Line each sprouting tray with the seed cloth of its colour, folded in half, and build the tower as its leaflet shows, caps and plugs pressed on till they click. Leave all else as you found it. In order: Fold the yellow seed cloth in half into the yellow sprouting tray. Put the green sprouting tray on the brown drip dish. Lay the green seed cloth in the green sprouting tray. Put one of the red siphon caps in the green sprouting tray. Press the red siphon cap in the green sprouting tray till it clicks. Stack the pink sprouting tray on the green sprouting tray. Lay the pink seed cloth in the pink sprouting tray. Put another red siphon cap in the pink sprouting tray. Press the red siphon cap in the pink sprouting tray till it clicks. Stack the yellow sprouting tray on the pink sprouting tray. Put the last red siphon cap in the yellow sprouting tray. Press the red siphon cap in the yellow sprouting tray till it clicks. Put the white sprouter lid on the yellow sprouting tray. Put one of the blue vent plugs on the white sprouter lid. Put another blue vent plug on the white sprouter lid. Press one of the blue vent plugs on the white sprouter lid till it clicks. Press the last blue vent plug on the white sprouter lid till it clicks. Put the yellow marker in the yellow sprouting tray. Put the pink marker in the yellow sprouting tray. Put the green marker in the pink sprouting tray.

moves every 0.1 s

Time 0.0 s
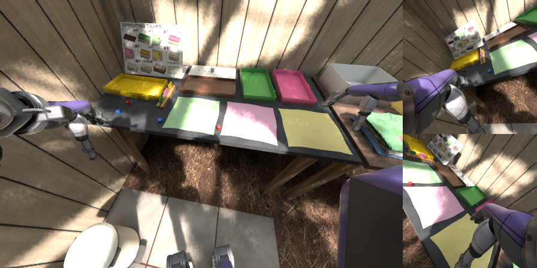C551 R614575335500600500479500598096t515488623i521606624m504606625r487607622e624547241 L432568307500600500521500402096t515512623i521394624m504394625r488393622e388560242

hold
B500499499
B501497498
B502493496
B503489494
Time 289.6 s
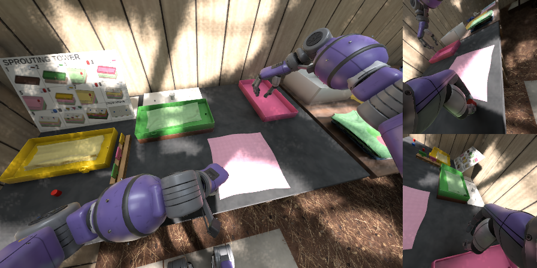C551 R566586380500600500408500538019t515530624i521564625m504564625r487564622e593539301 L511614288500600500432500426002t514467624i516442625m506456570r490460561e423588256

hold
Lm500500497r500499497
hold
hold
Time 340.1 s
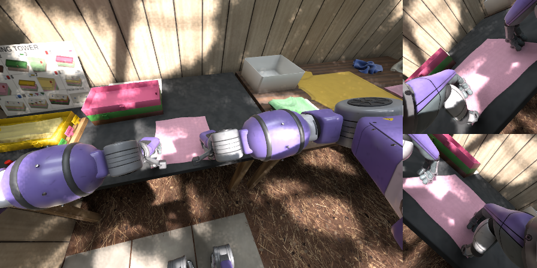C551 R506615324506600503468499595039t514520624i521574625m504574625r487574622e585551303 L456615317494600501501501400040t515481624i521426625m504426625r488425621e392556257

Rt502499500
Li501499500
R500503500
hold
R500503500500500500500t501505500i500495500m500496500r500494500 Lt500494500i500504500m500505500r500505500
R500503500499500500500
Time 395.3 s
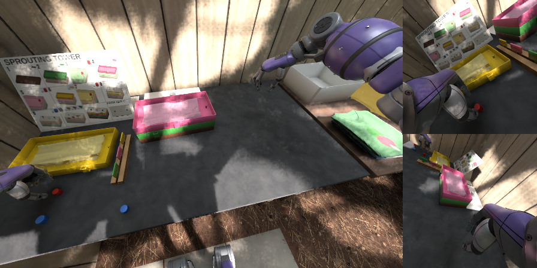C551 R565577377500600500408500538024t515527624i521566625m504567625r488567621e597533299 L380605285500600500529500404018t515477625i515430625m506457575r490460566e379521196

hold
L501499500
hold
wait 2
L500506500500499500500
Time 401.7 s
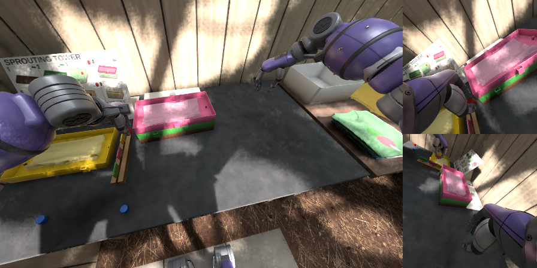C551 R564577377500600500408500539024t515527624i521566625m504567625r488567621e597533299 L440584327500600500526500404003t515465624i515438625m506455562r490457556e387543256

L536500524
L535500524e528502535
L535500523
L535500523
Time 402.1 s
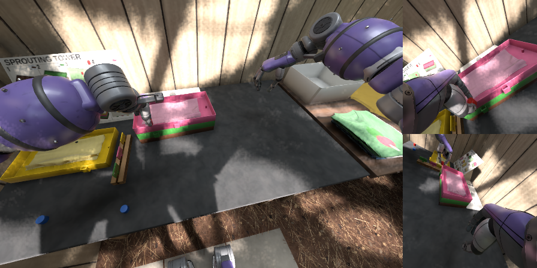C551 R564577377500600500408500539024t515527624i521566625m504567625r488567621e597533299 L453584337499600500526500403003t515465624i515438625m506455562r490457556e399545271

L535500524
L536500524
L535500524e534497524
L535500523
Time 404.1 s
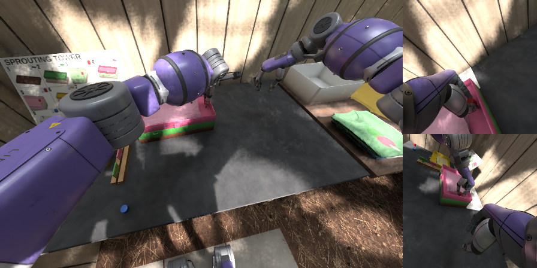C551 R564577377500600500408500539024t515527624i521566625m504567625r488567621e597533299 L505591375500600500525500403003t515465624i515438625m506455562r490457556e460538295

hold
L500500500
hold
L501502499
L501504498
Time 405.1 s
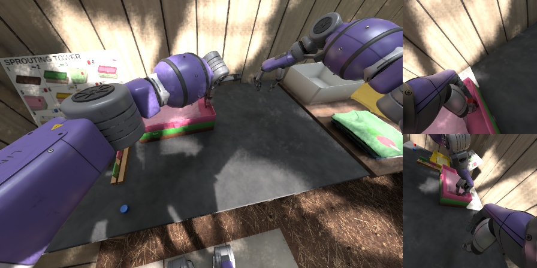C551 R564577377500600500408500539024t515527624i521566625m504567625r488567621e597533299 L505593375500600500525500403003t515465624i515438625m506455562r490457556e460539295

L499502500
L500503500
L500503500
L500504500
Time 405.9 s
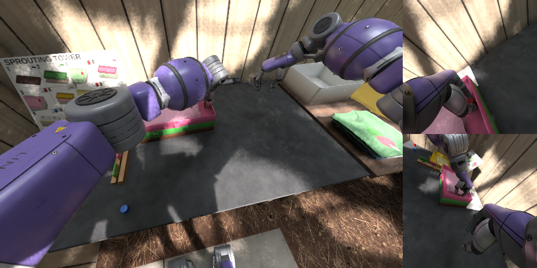C551 R564577377500600500408500539024t515527624i521566625m504567625r488567621e597533299 L505596375500600500525500403003t515465624i515438625m506455562r490457556e460541294

L500503500
L500503500
L500504500
L500504500
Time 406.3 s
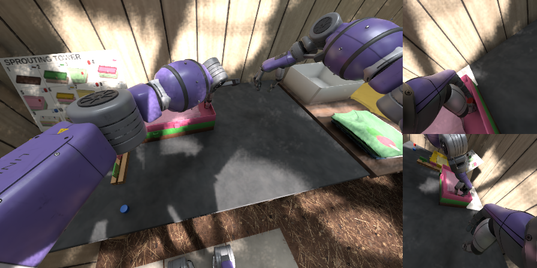C551 R564577377500600500408500539024t515527624i521566625m504567625r488567621e597533299 L505597375500600500525500403003t515465624i515439625m506455562r490457556e461541294

L500504500
L500504500
L500500500
hold
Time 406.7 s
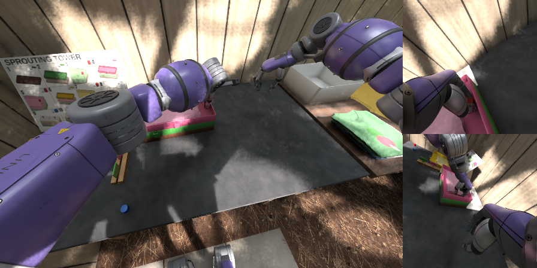C551 R564577377500600500408500539024t515527624i521566625m504567625r488567621e597533299 L505597375500600500525500403003t515465624i515439625m506455562r490457556e461541294

hold
hold
hold
hold
Lt503487496i502514495
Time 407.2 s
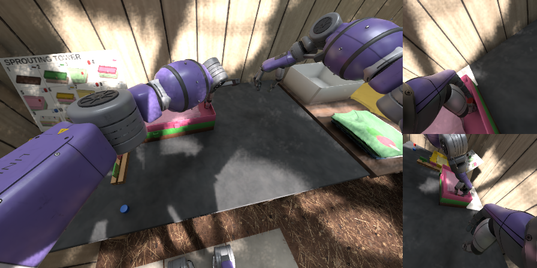C551 R564577377500600500408500539024t515527624i521566625m504567625r488567621e597533299 L505597375500600500525500403003t515465624i515439625m506455562r490457556e461541294

Lt501495499i501505499
L501501500t500501500i500499500
hold
Lt500501500i500498500
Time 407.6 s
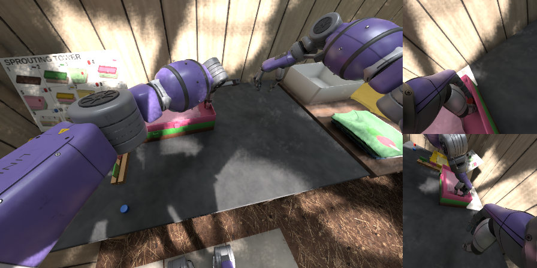C551 R564577377500600500408500539024t515527624i521566625m504567625r488567621e597533299 L505597375500600500525500403006t515467624i515437625m506455562r490457556e461542294

Lt500502500i500498500
Lt500506500i500495500m500500501r500500501
Lt500510500i500492500m500501505r500501505
Lt500508500i500495500m500500507r500503506
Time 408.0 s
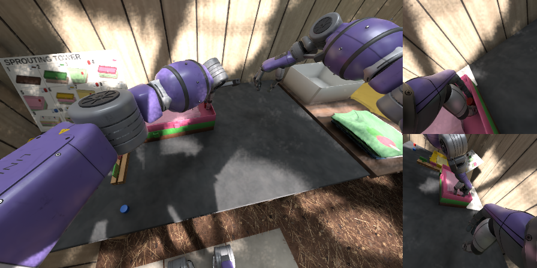C551 R564577377500600500408500539024t515527624i521566625m504567625r488567621e597533299 L505597375500600500525500403013t515472624i515432625m506456564r490458557e461542294

Lm500499507r500503507
Lm500500506r500501505
Lm500501504r500500504
Lm500501504
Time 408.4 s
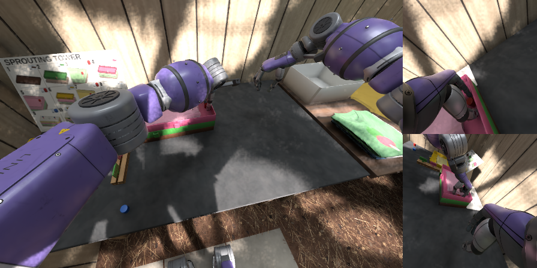C551 R564577377500600500408500539024t515527624i521566625m504567625r488567621e597533299 L505597375500600500525500403019t515476624i515430625m506456571r490460564e461542294

Lm500500502
Lr500500501
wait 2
L499492500
L499483500501500500500
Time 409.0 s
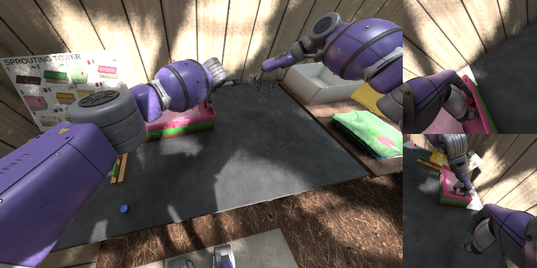C551 R564577377500600500408500539024t515527624i521566625m504567625r488567621e597533299 L505597375500600500525500403019t515477624i515430625m506456574r490460566e461541294

L499478499507500500500
L499479498512500500500
L499487498509500500500
hold
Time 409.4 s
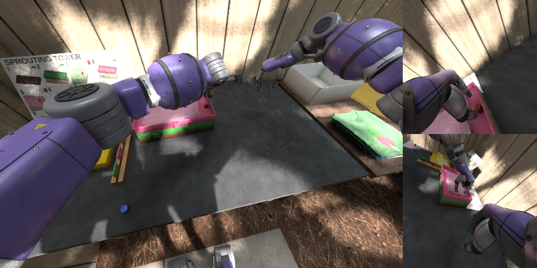C551 R564577377500600500408500539024t515527624i521566625m504567625r488567621e597533299 L505588375500599512525511404019t515477624i515430625m506456574r490460566e454539295

hold
hold
Li500499500
Lt515494500i500492501m500501504r500500501
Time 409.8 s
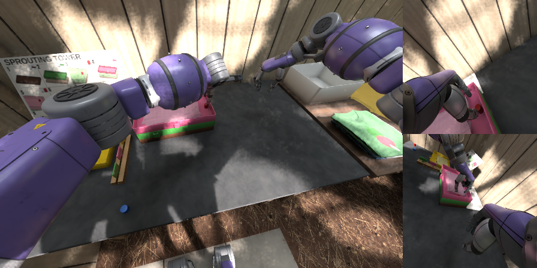C551 R564577377500600500408500539024t515527624i521566625m504567625r488567621e597533299 L505588375500599512525512404019t515477624i515429625m506456574r490460566e454539295

Lt539476493i501468498m498491530r500501515
Lt551456478i505442484m496449551r497475547
Lt538441462i508439473m498404533r493423548
Lt504439455i509463478m500403501r493401520
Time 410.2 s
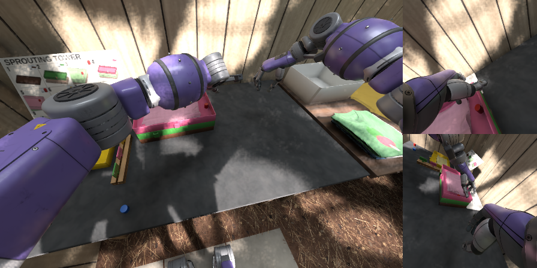C551 R564577377500600500408500539024t515527624i521566625m504567625r488567621e597533299 L505588375500599512525512404034t572427598i521367608m503389626r485416621e454539295

Lt490459468i507484487r496421489
Lt488481486i504496496m501480486
Lt494498500i498507507m500499499
Lt497513509i491537524m499537518r500519511
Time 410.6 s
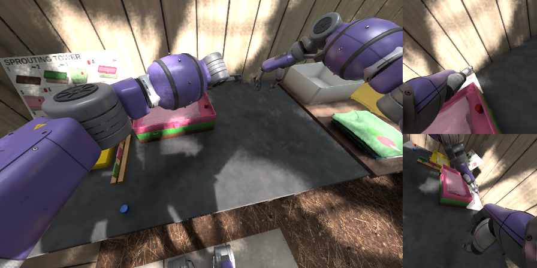C551 R564577377500600500408500539024t515527624i521566625m504567625r488567621e597533299 L505588375500599512525512404025t558399577i524365606m504354609r483360603e454539295

Lt490527512i490569526m500586506r503570513
Lt479540508i495578514m502595471r506596480
Lt467546496i499553502m503566453r507576454
Lt475531494i501522497r504533452
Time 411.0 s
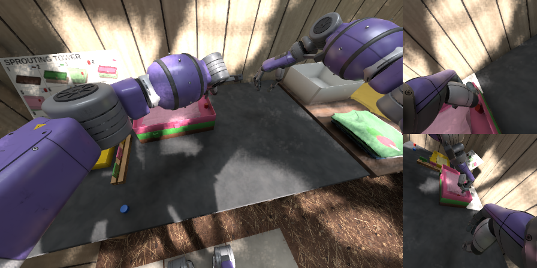C551 R564577377500600500408500539024t515527624i521566625m504567625r488567621e597533299 L505588375500599512525512404000t532443585i517446626m506455585r489459582e454539295

Lt484519494i501509498
Lm500501494r500500492
Lt497504498m500500496r500500497
L500502500503500499500
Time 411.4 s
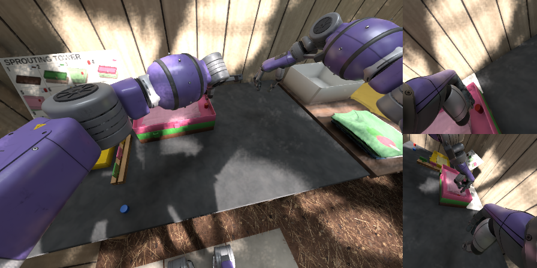C551 R564577377500600500408500539024t515527624i521566625m504567625r488567621e597533299 L505588375500599513525513404000t522455581i518452625m506457575r490460567e454539295

L500503499506500499500
L499504499507500500500
L499504499508500500500
L499505499508500500500
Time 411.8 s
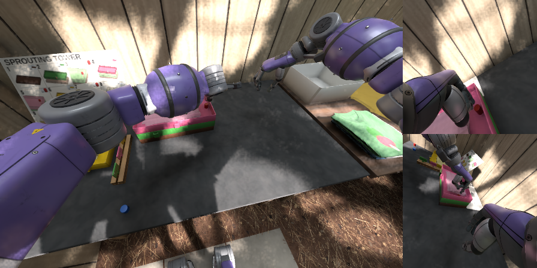C551 R564577377500600500408500539024t515527624i521566625m504567625r488567621e597533299 L505589375500597523525522406000t521456580i518452625m506457575r490460567e450542294

L500505499507500500500
L500505499507500499500e494503499
L499503500507500499500
L499502500
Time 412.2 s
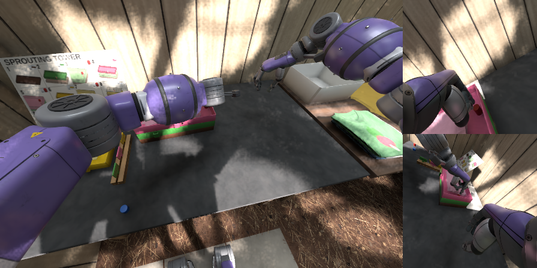C551 R564577377500600500408500539024t515527624i521566625m504567625r488567621e597533299 L504591375501594534525532409000t521456580i518452625m506457575r490460567e447544294

hold
hold
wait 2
L500503499
L500506498
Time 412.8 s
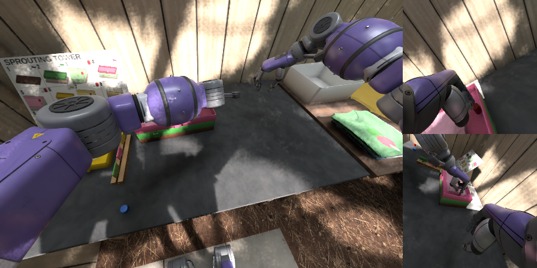C551 R564577377500600500408500539024t515527624i521566625m504567625r488567621e597533299 L504592375501594534525532409000t521456580i518452625m506457575r490460567e447544294

hold
hold
hold
L500501500
L500503500501500500500
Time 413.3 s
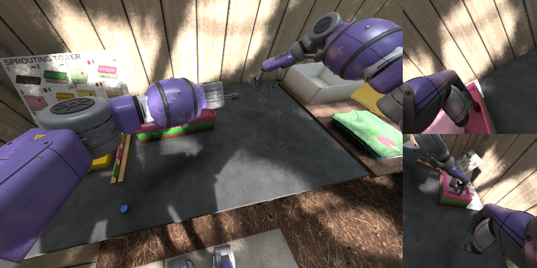C551 R564577377500600500408500539024t515527624i521566625m504567625r488567621e597533299 L504593374501594534525532409000t521456580i518452625m506457575r490460567e447545294

L500504500
L500503500
L500503500i500502499
L500504500
hold
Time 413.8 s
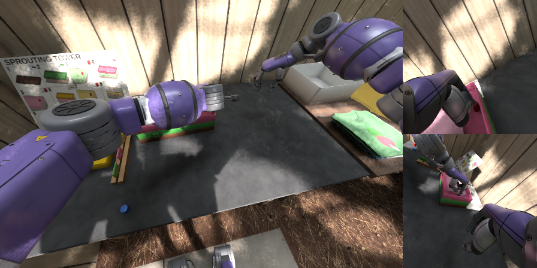C551 R564577377500600500408500539024t515527624i521566625m504567625r488567621e597533299 L504594375501594535525534409000t521456580i517452624m506457575r490460567e447546293

Li500501500
Li500502500
hold
Li500501500
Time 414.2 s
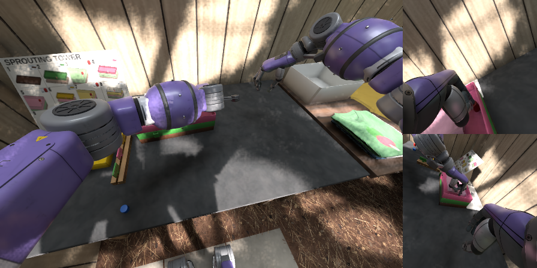C551 R564577377500600500408500539024t515527624i521566625m504567625r488567621e597533299 L504594375501594535525534409000t521456580i517452625m506457575r490460567e447546294

L499505500
L500506500
L500507500
L500508500
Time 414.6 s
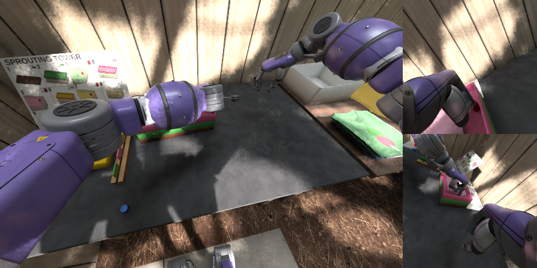C551 R564577377500600500408500539024t515527624i521566625m504567625r488567621e597533299 L504594375501594535525534409000t521456580i517453624m506457575r490460567e447546294

hold
L500508499
Li499500500
L500508500
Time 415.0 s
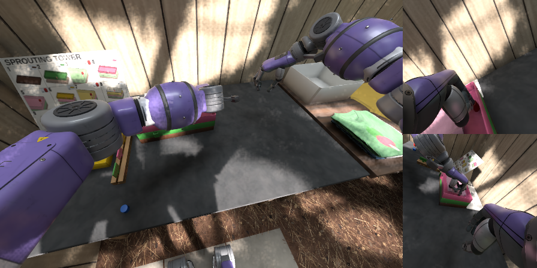C551 R564577377500600500408500539024t515527624i521566625m504567625r488567621e597533299 L504594375501593536525534409000t521456580i517452625m506457575r490460567e447546294

hold
Li500501500
hold
L500509500
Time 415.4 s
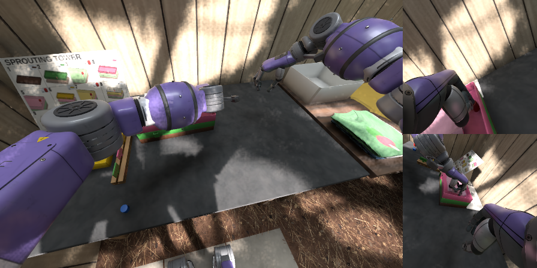C551 R564577377500600500408500539024t515527624i521566625m504567625r488567621e597533299 L504594375501593536525534410000t521456580i517451625m506457575r490460567e448546294

L500511500
L500513500
L499514500i500502499
hold
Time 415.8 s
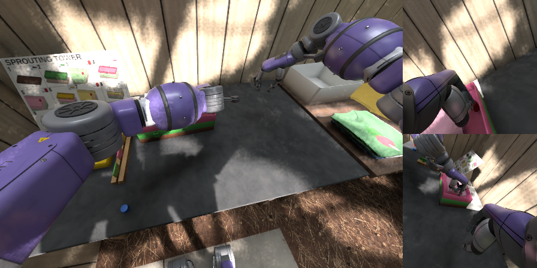C551 R564576378500600500408500539024t515527624i521566625m504567625r488567621e597533300 L504594375501593536525535410000t521456580i517451625m506457575r490460567e448547294

Li500503499
L500515500
hold
hold
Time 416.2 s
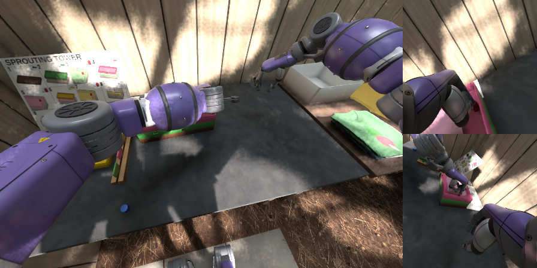C551 R564576377500600500408500539024t515527624i521566625m504567625r488567621e597533300 L504594375501593536525535410000t521456580i517451625m506457575r490460567e448547294

hold
L499516500i500503499
L499518500
L499519500i500503499
L500520500
L500521500
Li500503499
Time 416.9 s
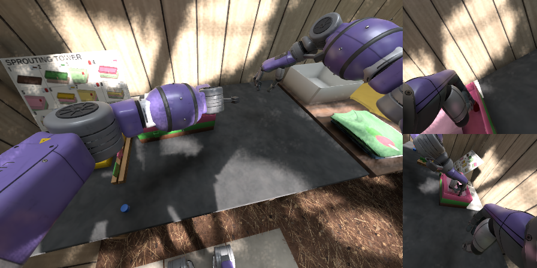C551 R564576378500600500408500539024t515527624i521566625m504567625r488567621e597533300 L504594375501593537525536410000t521456580i517452625m506457575r490460567e448547294

L499522500
hold
Li500504499
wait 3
L499523500i501505498e504513497
L499524500e503516495
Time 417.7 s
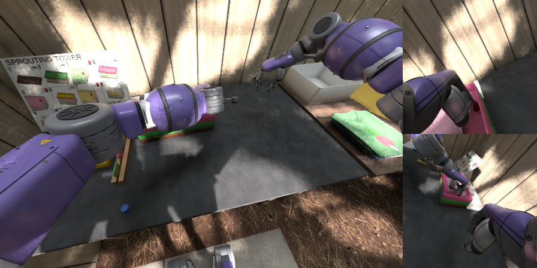C551 R564576378500600500408500539024t515527624i521566625m504567625r488567621e597533300 L504594375501593538525536410000t521456580i517451625m506457575r490460567e448548294

Le504515496
Li501506498
hold
hold
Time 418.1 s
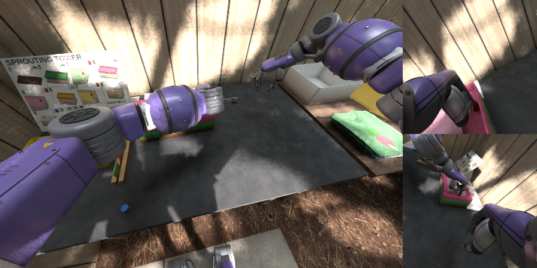C551 R564576378500600500408500539024t515527624i521566625m504567625r488567621e597533300 L504594375501593538525536410000t521456580i517452625m506457575r490460567e448550293

hold
hold
L499520500
L499515500
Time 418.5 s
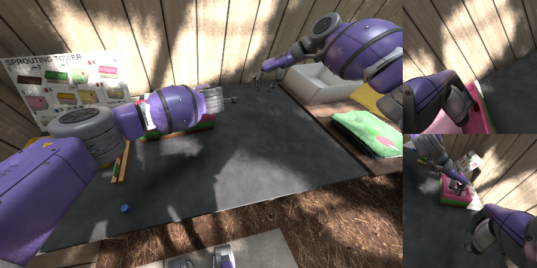C551 R564576378500600500408500539024t515527624i521566625m504567625r488567621e597533300 L504594375501593537525536410000t521456580i517452625m506457575r490460567e448550293

L499511500
L500508500
L501508498
L502508497
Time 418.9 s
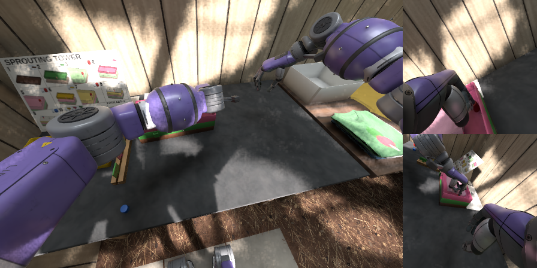C551 R564576377500600500408500539024t515527624i521566625m504567625r488567621e597533299 L504594375501593536525534410000t521456580i517452624m506457575r490460567e448549293

L502508497
hold
hold
L501506499
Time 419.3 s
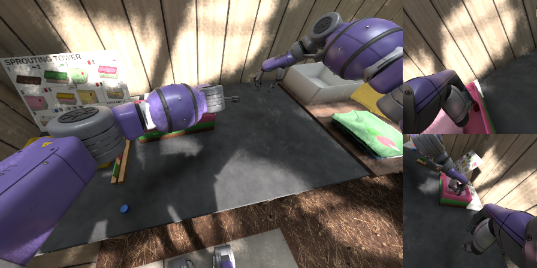C551 R564576377500600500408500539024t515527624i521566625m504567625r488567621e597533299 L505594374501593536525534410000t521456580i517452625m506457575r490460567e448549293

L501503499
L501501499
L501499499
hold
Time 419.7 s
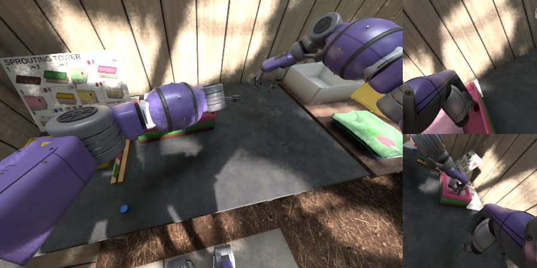C551 R564577377500600500408500539024t515527624i521566625m504567625r488567621e597533299 L505594374501594535525533409000t521456580i518455623m506457575r490460567e447549292

L500499500
Li500499501
Lt500499500i500498501
L500501500
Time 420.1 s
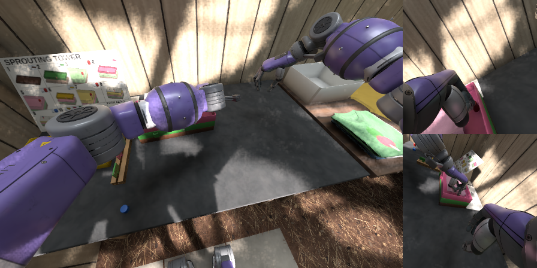C551 R564577377500600500408500539024t515527624i521566625m504567625r488567621e597533299 L505593374501594534525533409000t521456580i518454624m506457575r490460567e447549293

L500504500i499498501
L500506500i499498501
L500508500
L500509500
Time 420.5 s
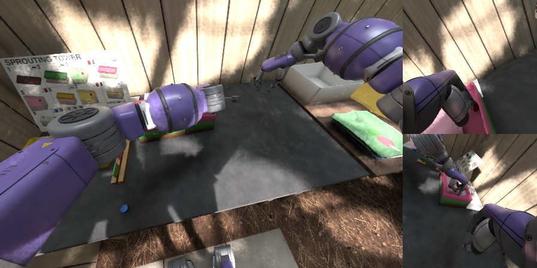C551 R564577377500600500408500539024t515527624i521566625m504567625r488567621e597533299 L505594374501594535525534409000t521456580i517453624m506457575r490460567e448549293

L500510500
hold
hold
hold
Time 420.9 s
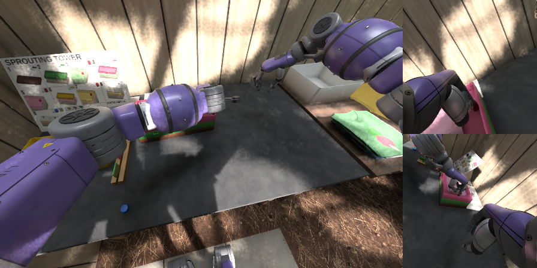C551 R564577377500600500408500539024t515527624i521566625m504567625r488567621e597533299 L505594374501593536525534409000t521456580i517452625m506457575r490460567e448550293

L499509501
Li500501500
hold
hold
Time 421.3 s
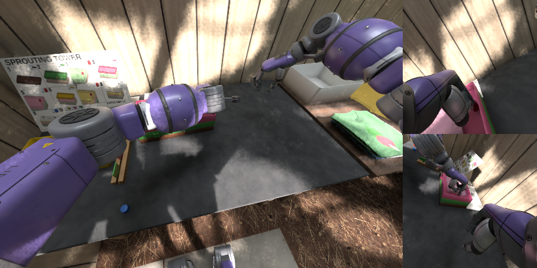C551 R564577377500600500408500539024t515527624i521566625m504567625r488567621e597533299 L505594374501593536525534409000t521456580i517453624m506457575r490460567e448550293

L499510500i500499500
L500513500
L500516500i500498501
L500518500
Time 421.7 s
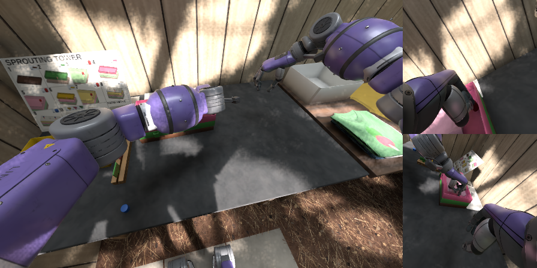C551 R564576378500600500408500539024t515527624i521566625m504567625r488567621e597533300 L505594375501593536525535410000t521456580i517453624m506457575r490460567e448550293

L499519500
L499521501i499498501
L499522501
hold
